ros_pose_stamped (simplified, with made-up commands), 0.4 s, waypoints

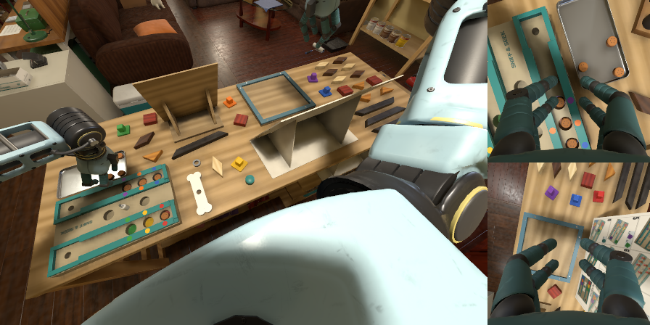R 544 -531 291, 6 -34 -94, -98 -17 0, 32, tips 19 -24 131, 19 24 131, -19 24 131, -19 -24 131. L 502 252 95, 15 39 -91, 92 -38 -1, 32, tips 19 24 131, 19 -24 131, -19 -24 132, -19 24 131. Base. Camera 112 -32 559, 42 -23 -88, -47 -88 0
right_pose: {position: {x: 0.5435, y: -0.5314, z: 0.2915}, orientation: {x: 0.754, y: -0.633, z: 0.135, w: 0.111}}
right_gripper: {position: 0.0324}
right_thumb: {thumb_x: 0.0186, thumb_y: -0.0245, thumb_z: 0.1311}
right_index: {index_x: 0.0186, index_y: 0.0241, index_z: 0.1310}
right_middle: {middle_x: -0.0186, middle_y: 0.0241, middle_z: 0.1310}
right_ring: {ring_x: -0.0186, ring_y: -0.0241, ring_z: 0.1310}
left_pose: {position: {x: 0.5021, y: 0.2523, z: 0.0951}, orientation: {x: -0.813, y: -0.543, z: -0.173, w: 0.123}}
left_gripper: {position: 0.0317}
left_thumb: {thumb_x: 0.0186, thumb_y: 0.0242, thumb_z: 0.1309}
left_index: {index_x: 0.0186, index_y: -0.0237, index_z: 0.1312}
left_middle: {middle_x: -0.0186, middle_y: -0.0242, middle_z: 0.1316}
left_ring: {ring_x: -0.0186, ring_y: 0.0242, ring_z: 0.1313}
base: {forward: 0.0000, left: 0.0000, turn_left: 0.000}

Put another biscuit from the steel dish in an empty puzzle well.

right_pose: {position: {x: 0.5437, y: -0.5312, z: 0.2916}, orientation: {x: 0.754, y: -0.633, z: 0.135, w: 0.111}}
right_gripper: {position: 0.0328}
right_thumb: {thumb_x: 0.0186, thumb_y: -0.0250, thumb_z: 0.1309}
right_index: {index_x: 0.0186, index_y: 0.0244, index_z: 0.1311}
right_middle: {middle_x: -0.0186, middle_y: 0.0244, middle_z: 0.1311}
right_ring: {ring_x: -0.0186, ring_y: -0.0244, ring_z: 0.1311}
left_pose: {position: {x: 0.5961, y: 0.2925, z: 0.0772}, orientation: {x: -0.952, y: -0.215, z: -0.213, w: 0.047}}
left_gripper: {position: 0.0315}
left_thumb: {thumb_x: 0.0186, thumb_y: 0.0238, thumb_z: 0.1315}
left_index: {index_x: 0.0186, index_y: -0.0238, index_z: 0.1313}
left_middle: {middle_x: -0.0186, middle_y: -0.0240, middle_z: 0.1315}
left_ring: {ring_x: -0.0186, ring_y: 0.0249, ring_z: 0.1309}
base: {forward: 0.0000, left: 0.0002, turn_left: 0.000}
